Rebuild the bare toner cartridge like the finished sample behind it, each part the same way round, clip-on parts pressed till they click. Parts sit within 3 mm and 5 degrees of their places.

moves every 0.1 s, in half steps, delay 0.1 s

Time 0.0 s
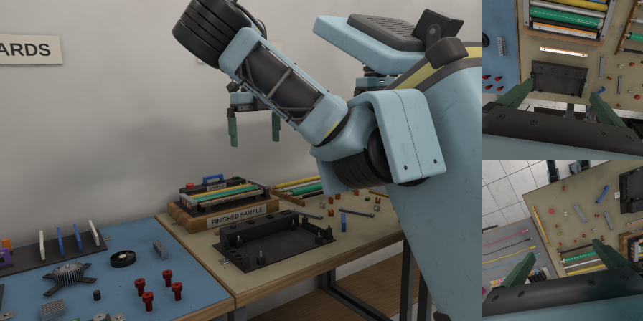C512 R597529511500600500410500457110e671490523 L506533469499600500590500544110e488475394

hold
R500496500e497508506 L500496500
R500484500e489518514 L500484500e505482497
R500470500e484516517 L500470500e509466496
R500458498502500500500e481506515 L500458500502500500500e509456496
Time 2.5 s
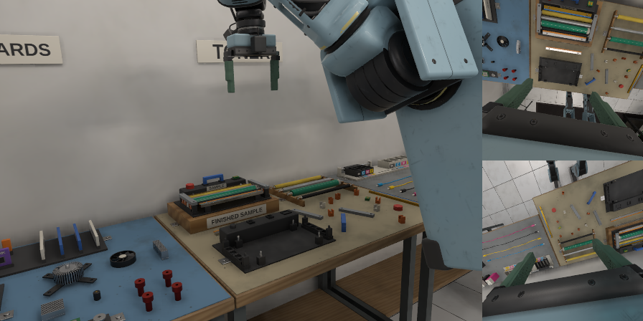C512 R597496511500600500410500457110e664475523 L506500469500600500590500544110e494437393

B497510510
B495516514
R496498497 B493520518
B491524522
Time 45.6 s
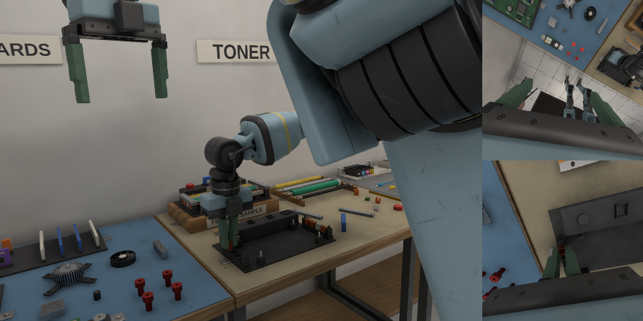C512 R487589437500600501586499551011e557515463 L457500378499600500569500573110e473437302

hold
hold
hold
R500512502
R500518502
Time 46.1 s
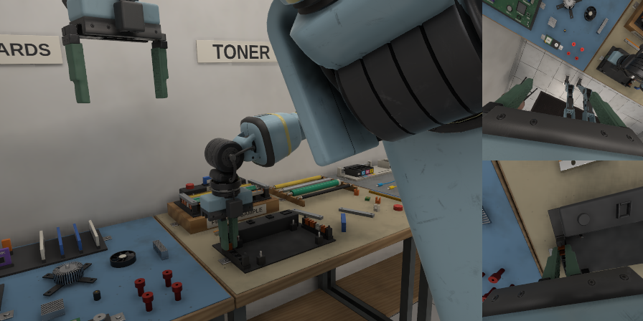C512 R487590437500600501586500551011e557515463 L457500378499600500569500573110e473437302

R502520500
R502520500
R502512500
R502504500
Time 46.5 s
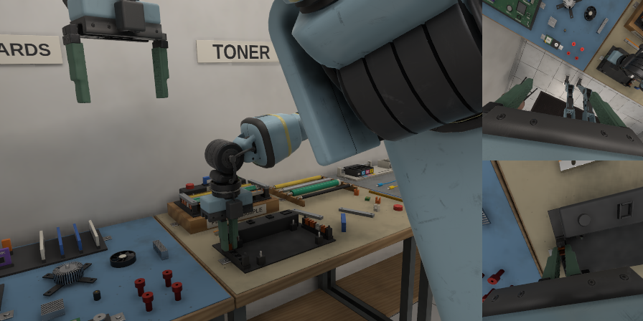C512 R487590437500600501586500551011e557516463 L457500377499600500569500573110e473437302

hold
hold
hold
hold
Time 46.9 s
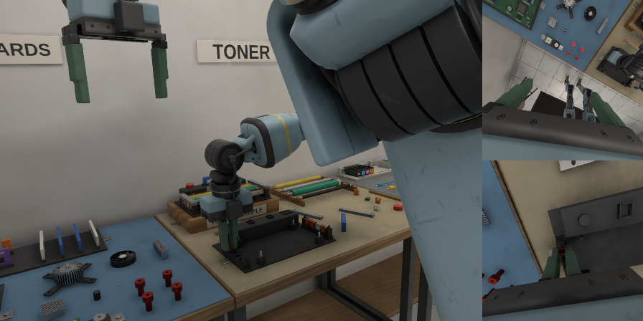C512 R487590437500600501586500551011e557516463 L457500378499600500569500573110e473437302

R502502500498500498515
hold
R500502500500500500500
hold
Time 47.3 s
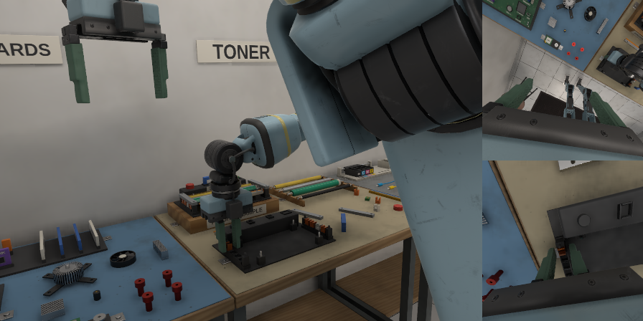C512 R487590437501600501586499551026e557516463 L457500378499600500569500573110e473437302

R500498500
R500486500
R502470502
R518458514500498500500
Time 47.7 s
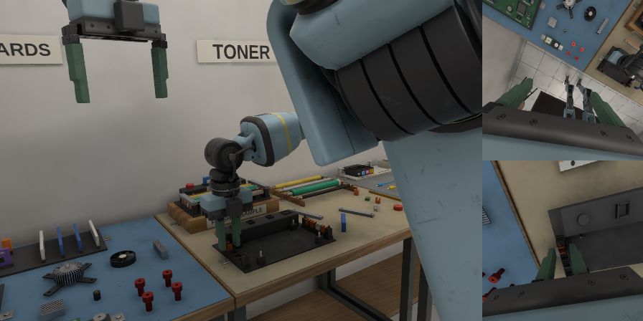C512 R487588437500600501586499551026e557515463 L457500378499600500569500573110e473437302

R541454528
R568460548500496500500
R588470560500492500500
R599480568500490500500e596476571
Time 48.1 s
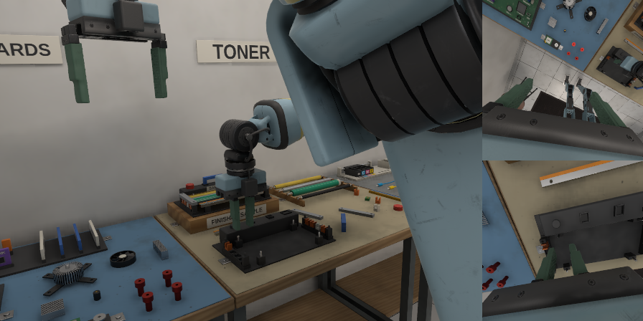C512 R498579445500600501585500553026e565510473 L457500378500600500569500573110e473437302

R601486568500490500500e602476564
R601492568498488498500
R601494568498486498500
R601494568500486500500
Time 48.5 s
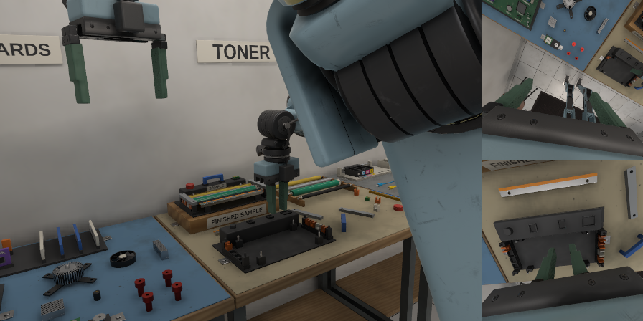C512 R521576460500600500580500561026e587505487 L457500378500600500569500573110e473437302

R601498568500486500500
R601500568500486498500e609484515
R599502568500486498500e609484506
R599502568500486498500e610490499
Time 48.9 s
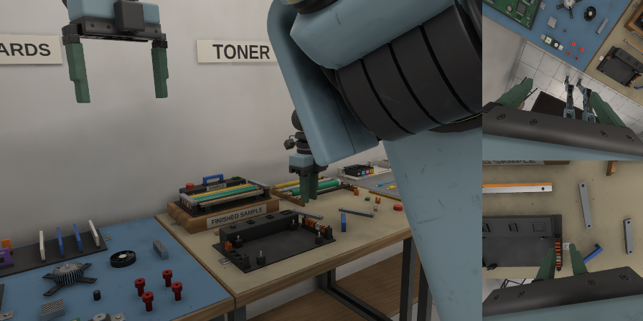C512 R543575474500600500573500569026e613503492 L457500378499600500569500573110e473437302

R601506568500486498500e607492492
R601506570500488500500e601488484
R601508568500488500500
R599508568500488498500
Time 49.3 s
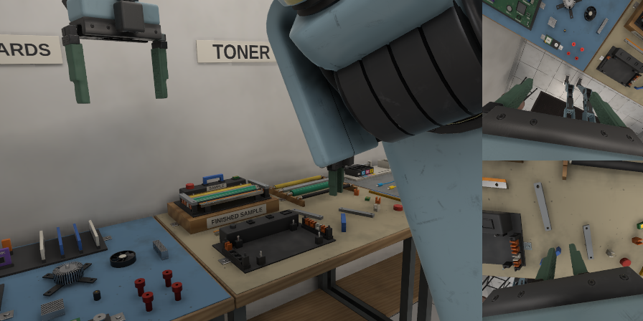C512 R566577489500600500565500576026e637500491 L457500378500600500569500573110e473437302

R599512568500488498500
R599518568500488500500
R598522565500490500500
R586524559500492498500
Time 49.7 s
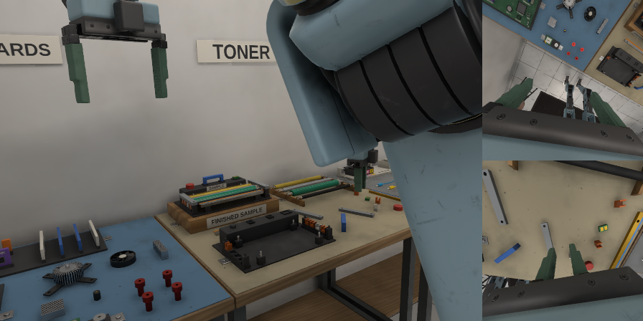C512 R588580504500600500558500581026e656499484 L457500378500600500569500573110e473437302

R574526549500494498500
R552528536500496500500
R534528525
R518524512
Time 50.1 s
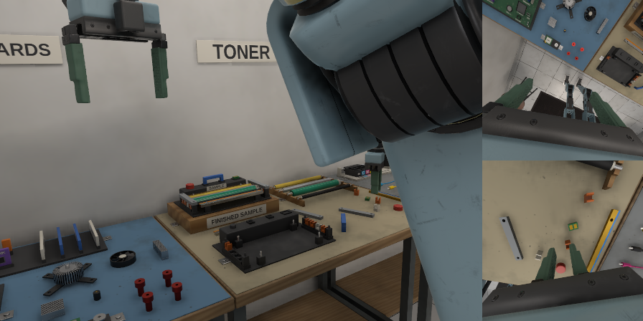C512 R602586513500600500555500584026e663499479 L457500378499600500569500573110e473437302

R507518503
hold
hold
hold
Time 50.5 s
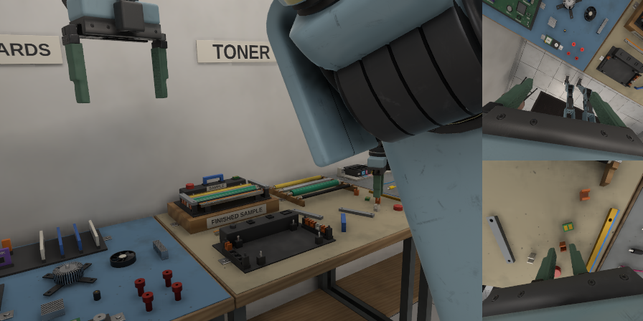C512 R604589514501600500555500584026e663500479 L457500378499600500569500573110e473437302

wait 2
R500512500500502500500
R502524500500504500500
R502522500500504500500
R500512500
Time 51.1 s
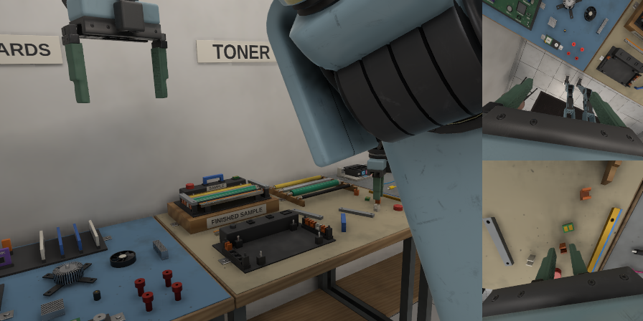C512 R604591514501600500556500583026e663501480 L457500378499600500569500573110e473437302

R500506500
hold
hold
R500500500500500500474
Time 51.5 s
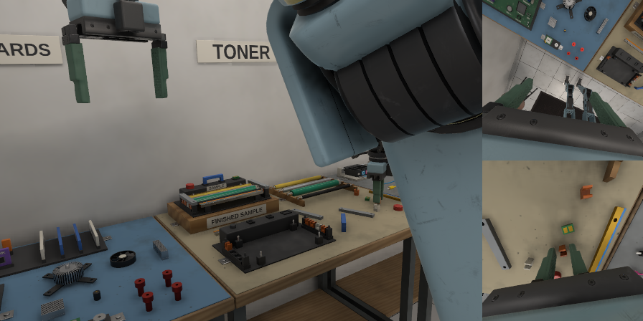C512 R604593514501600500557500582026e662501480 L457500378499600500569500573110e473437302

hold
hold
hold
R500498500
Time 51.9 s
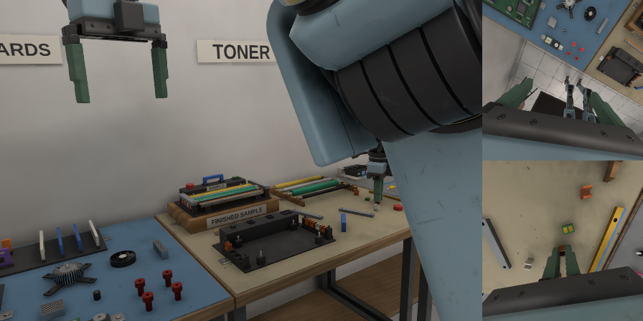C512 R604593514501600500557500582011e662501480 L457500378499600500569500573110e473437302

R500486500
R494474497
R473468481500502500500
R448468462
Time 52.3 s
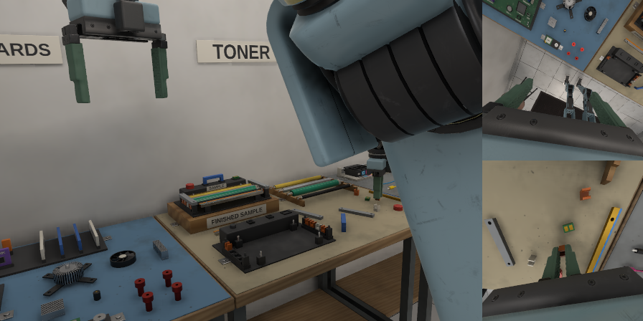C512 R603589514500600500557500582011e663500479 L457500378499600500569500573110e473437302

R425472447500504500500e470496519
R412478439500508500500e454498526
R405482433500510500500e437504531
R403486431500510500500e431506532
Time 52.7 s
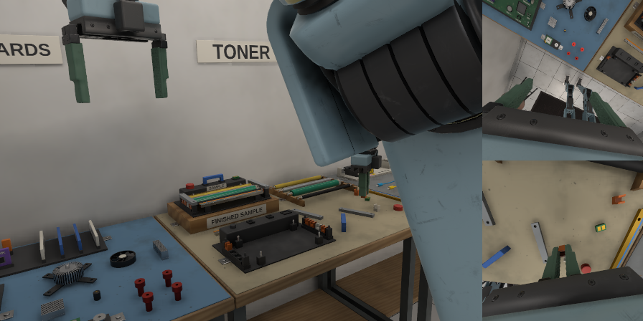C512 R586583502500600500561499579011e657500483 L457500378499600500569500573110e473437302

R403488431500512500500e421508530
R405490431498512500500e416508527
R403490431498512502500e408508523
R403494431500514500500e401508520
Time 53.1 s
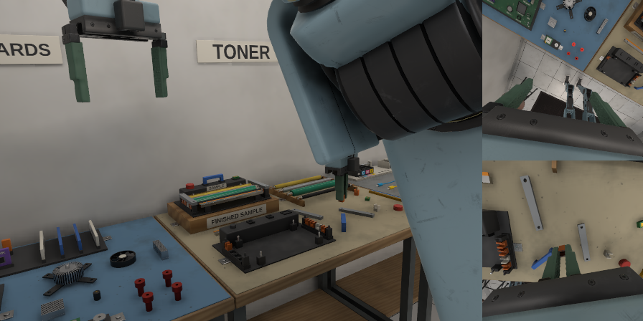C512 R565581487501600500567500574011e640501490 L457500378499600500569500573110e473437302

R403494431500514500500
R403494431500512502500
R405496431500514502500
R403496431500514500500
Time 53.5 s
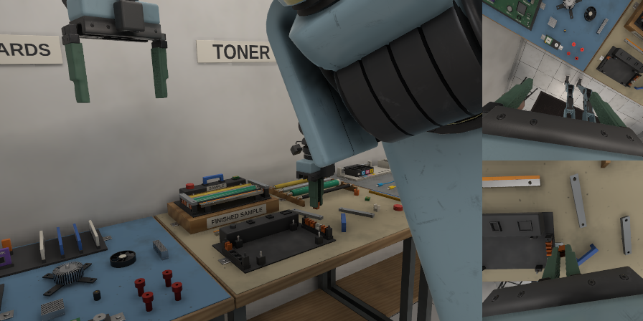C512 R543580471500600500575500567011e617504493 L457500378499600500569500573110e473437302

R403498431500512500500e388508479
R403498431500512502500e391506471
R403498431500512502500
R405502431500512500500
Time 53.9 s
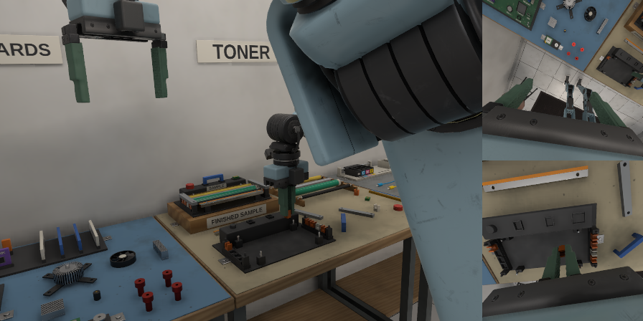C512 R521579456500600500581500559011e592506488 L457500378499600500569500573110e473437302

R405502431500510500500
R407504431500508500500
R414508439500508502500
R427510447500506502500
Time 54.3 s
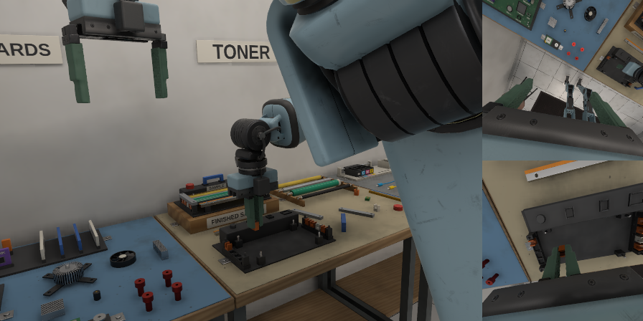C512 R500580441501600500585499553011e570509477 L457500378499600500569500573110e473437302

R444514461
R462516473
R482516486
R494514497
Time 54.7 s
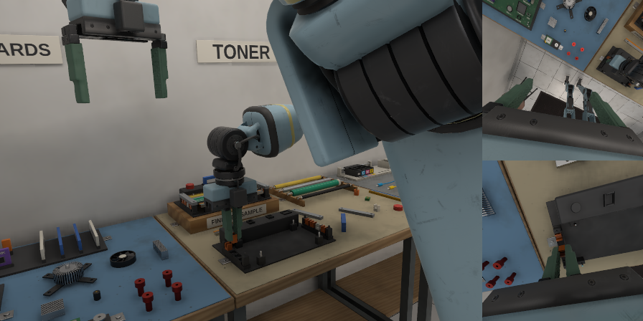C512 R489583434501600500586499551011e558512466 L457500378499600500569500573110e473437302

hold
hold
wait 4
R500502500
R500506500502500500500
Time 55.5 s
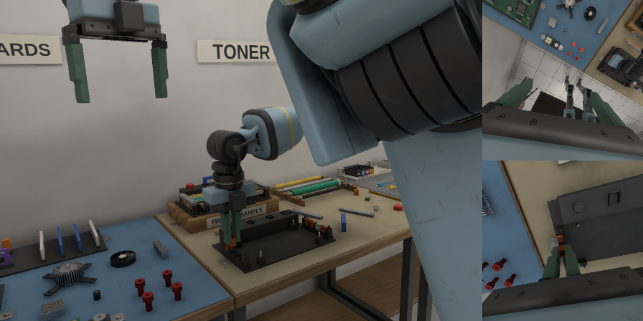C512 R489585434500600500586500551011e558513465 L457500378499600500569500573110e473437302

R500516500
R500522500
R500522500
R500518500
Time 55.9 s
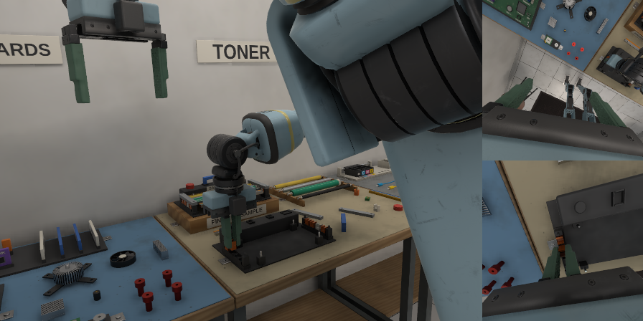C512 R489588434500600501586499551011e557515464 L457500378499600500569500573110e473437302

R498510500
hold
hold
R500504500
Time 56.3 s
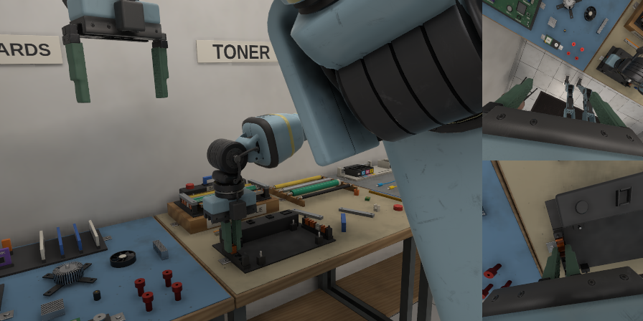C512 R489590434500600501586499551011e557516463 L457500378499600500569500573110e473437302

R500506500
R500512500
R500518500
R500520500
R500520500
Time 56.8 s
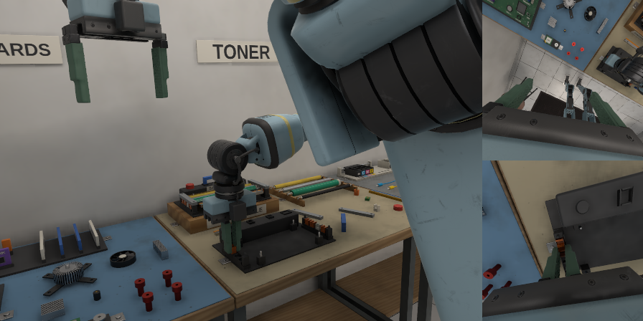C512 R489590434500600501586500551011e557516463 L457500377499600500569500573110e473437302

R500512500
R500504500
hold
R500502500
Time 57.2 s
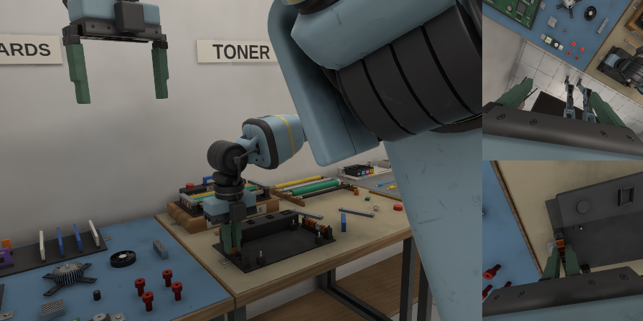C512 R489590434500600501586499551011e557516463 L457500378500600500569500573110e473437302

hold
hold
R500502500500500500515
hold
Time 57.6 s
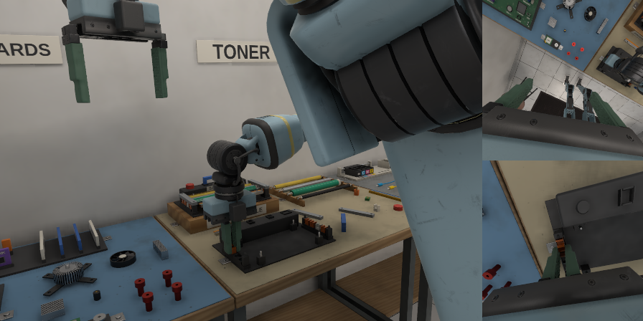C512 R489590434500600501586499551011e557516463 L457500378499600500569500573110e473437302

hold
R500500500
R500498500
R500484500
R504470503
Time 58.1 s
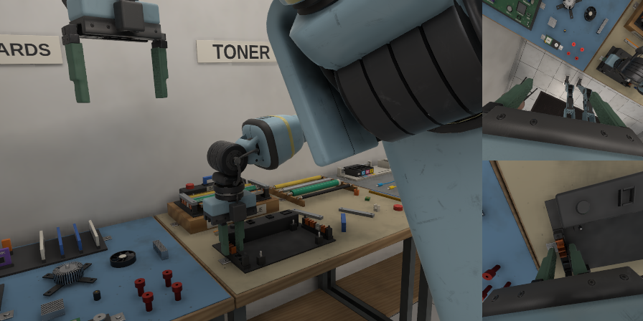C512 R489590434500600501586499551026e557516463 L457500378499600500569500573110e473437302

R519462520
R541462542500498500500e538470548
R565470565500496500500e563470565
R580480582500494500500
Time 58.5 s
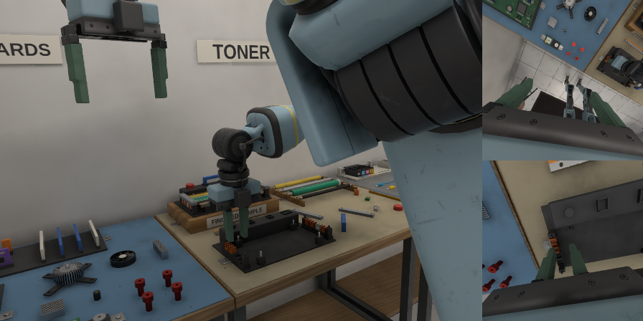C512 R493583438500600501586499552026e562511469 L457500377500600500569500573110e473437302

R589486590500492498500
R589490590500490498500
R589494588498490500500
R587496588498490500500
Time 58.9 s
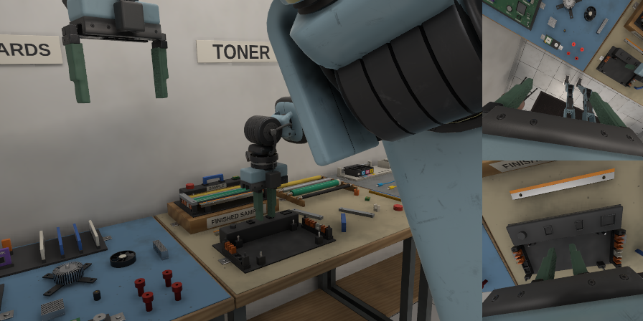C512 R512579457500600501582499557026e582507484 L457500378500600500569500573110e473437302

R589496590500490498500e600482533
R589498590500488498500e597482525
R587500590500488500500e599486517
R587502590500488500500
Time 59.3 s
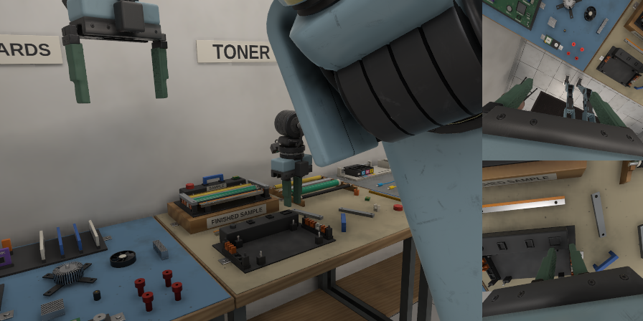C512 R532578476500600501577499563026e605504492 L457500378500600500569500573110e473437302

R589502588500488498500
R589502590500488498500
R587504590500488500500
R587508590500488500500
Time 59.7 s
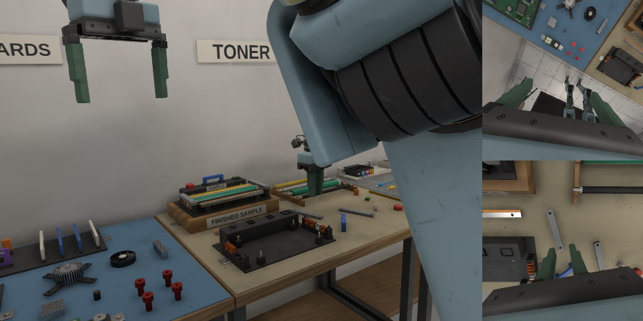C512 R552579496500600501571499570026e626503492 L457500378499600500569500573110e473437302

R589510588500490498500e559492489
R589510590500490500500e553492488
R587512590500490500500e545496488
R586518585500492498500e532502490
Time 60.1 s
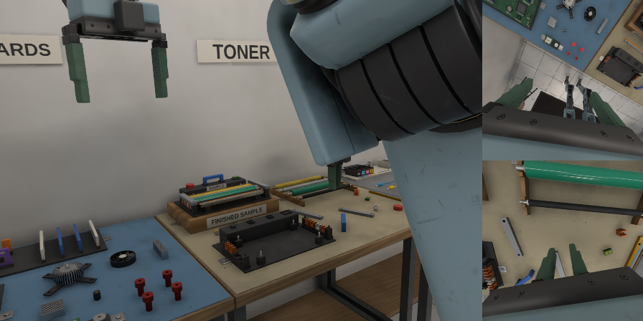C512 R572580516500600500565500576026e640501490 L457500378499600500569500573110e473437302

R577518578500494500500e522502492
R567520568500494500500
R550524550
R534522535
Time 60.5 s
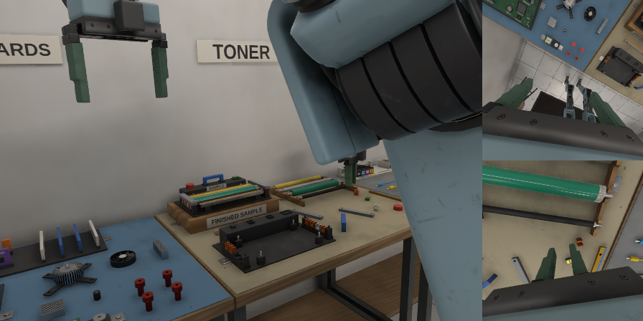C512 R589584533501600500561500579026e645502488 L457500378499600500569500573110e473437302

R519518520
R505514507
R500508502
hold
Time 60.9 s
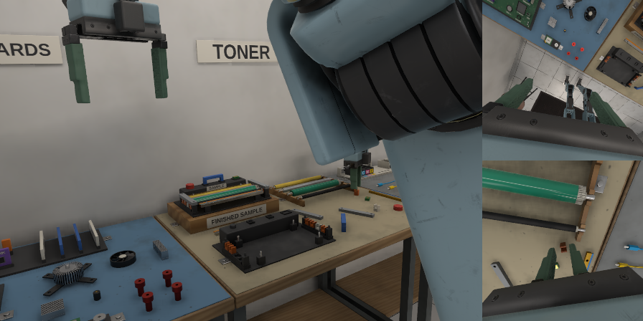C512 R594589538501600500561500579026e644504488 L457500378499600500569500573110e473437302

hold
hold
hold
R500512500500504500500
R502522500500508500500
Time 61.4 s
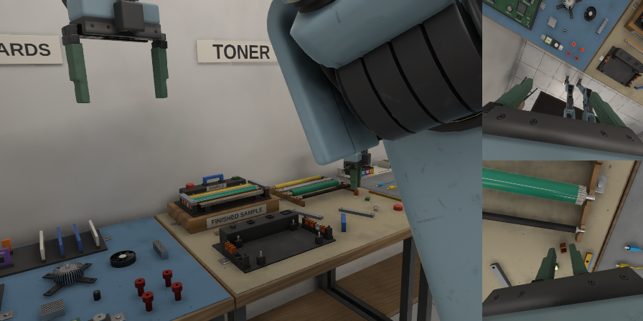C512 R594589538501600500561499579026e644504488 L457500378499600500569500573110e473437302

R502520498
R500512500
R500508500
hold
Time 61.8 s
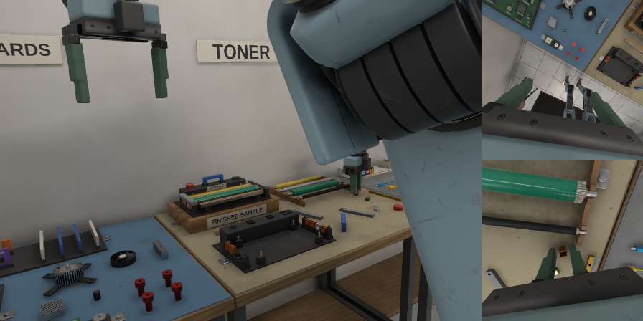C512 R594593538501600500564499577026e643505488 L457500378499600500569500573110e473437302

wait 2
R500498500500500500474
hold
R500500500
hold
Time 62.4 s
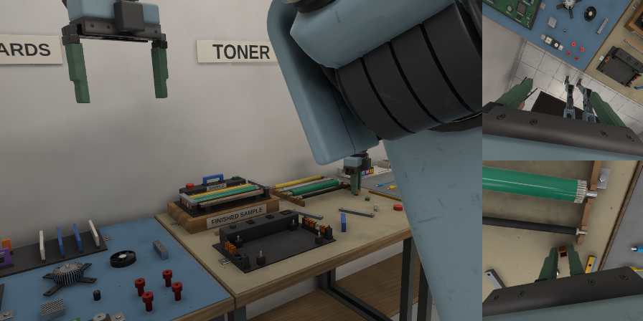C512 R594593538501600500564499577012e643505488 L457500378499600500569500573110e473437302

hold
hold
R498492500
R498480498
R487468485500502500500
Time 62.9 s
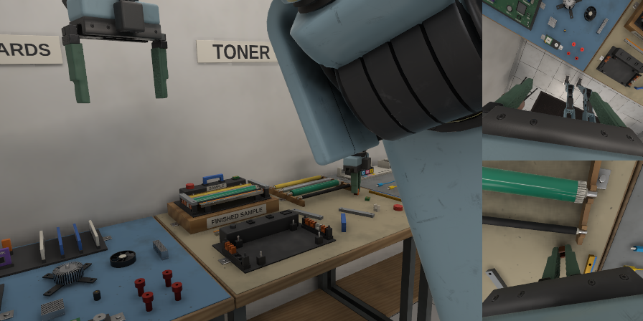C512 R594592538501600500563499577011e643505488 L457500378499600500569500573110e473437302

R467464461
R445466437502504500500
R428474417500506500500
R418478407500506500500e478492508
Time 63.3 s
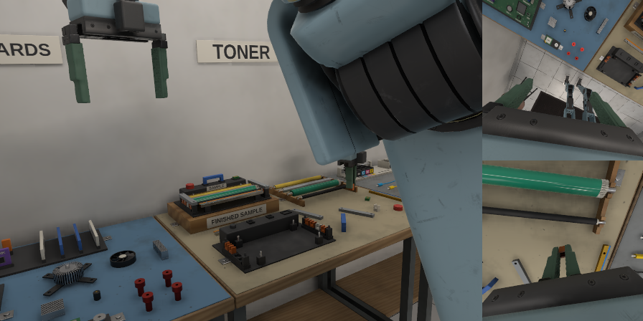C512 R585585527501600501566499575011e645503488 L457500378499600500569500573110e473437302

R416482405498508500500e467492512
R416484405498510500500
R417488403498510500500
R414488404500510502500
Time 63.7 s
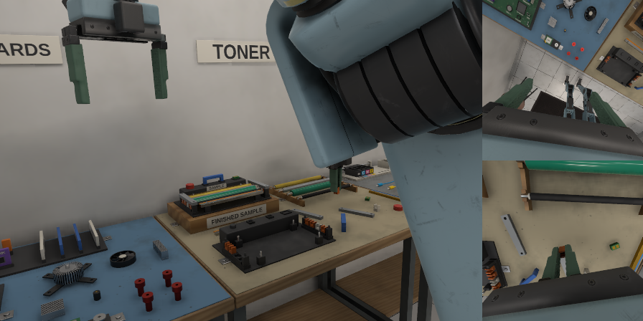C512 R566581507501600500570499571011e639502490 L457500378499600500569500573110e473437302

R417492403500510500500
R415492402500510500500e417500509
R415494402500510500500
R415494402500512502500
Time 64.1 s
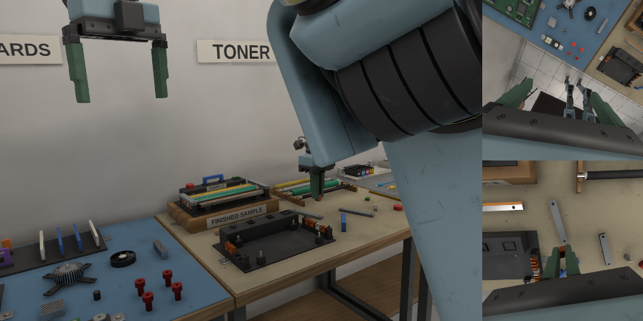C512 R547579485501600501575499566011e623503492 L457500378499600500569500573110e473437302

R416496405498512502500
R416496405498510500500
R417498403500510500500e393508476
R415498402500510500500e392506467
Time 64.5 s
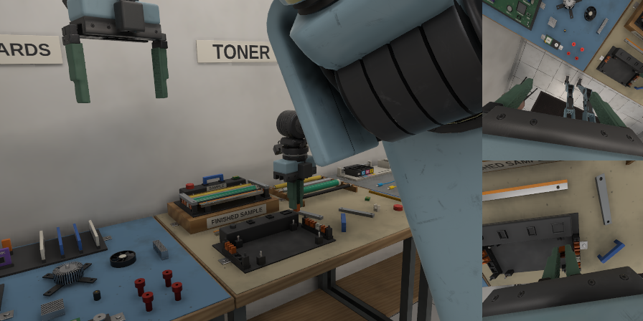C512 R528578464501600500581499559011e601505491 L457500378499600500569500573110e473437302

R414498404500510502500
R416502405500508502500
R416502405500508500500
R421506410500506500500
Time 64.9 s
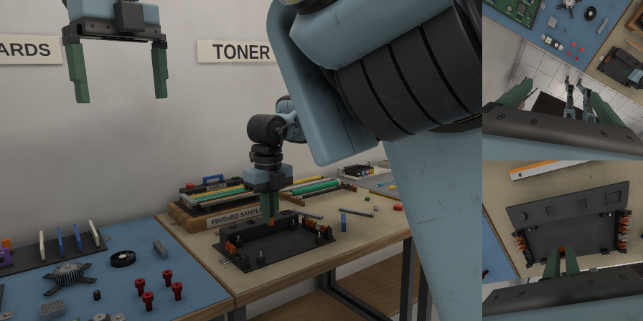C512 R509578443500600500584500554011e578508482 L457500378499600500569500573110e473437302

R430510418500504500500
R445516437500504502500
R465524461
R483526481
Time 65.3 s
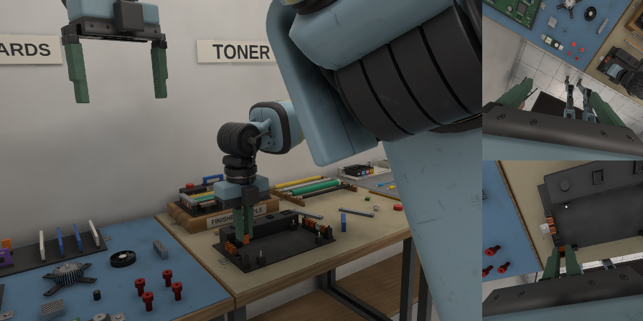C512 R495581427501600501586499550011e560511468 L457500377499600500569500573110e473437302

R495522495
R500514500
hold
hold
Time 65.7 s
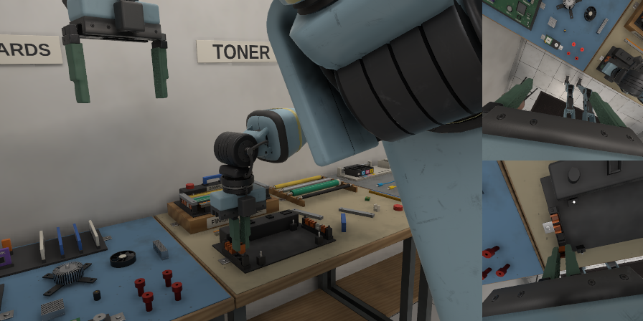C512 R494585425500600500586500551011e558514465 L457500378499600500569500573110e473437302

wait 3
R500502500
R500506498
R500514498
R500520500
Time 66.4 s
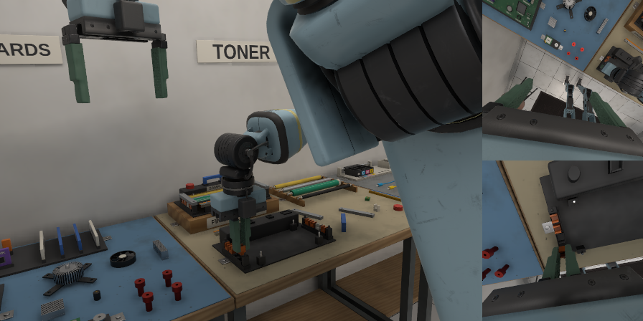C512 R494586425500600500586500551011e558514465 L457500378499600500569500573110e473437302

R498522500
R498518500
R500510500
hold
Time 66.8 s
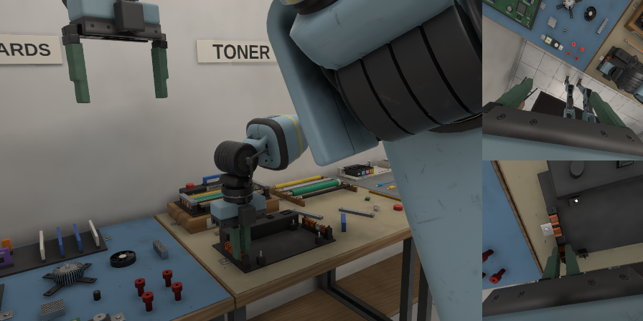C512 R494589425500600501586500551011e558517464 L457500378499600500569500573110e473437302

hold
R500512500
R500520500
R500522500
R500520500
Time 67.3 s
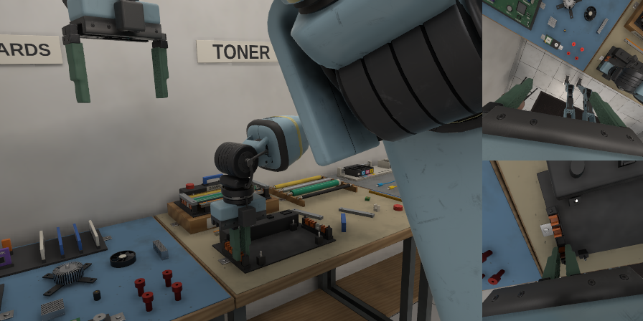C512 R494590425500600501586500551011e558517464 L457500378499600500569500573110e473437302

R500514500
R502506500
R502504500500498500500
hold
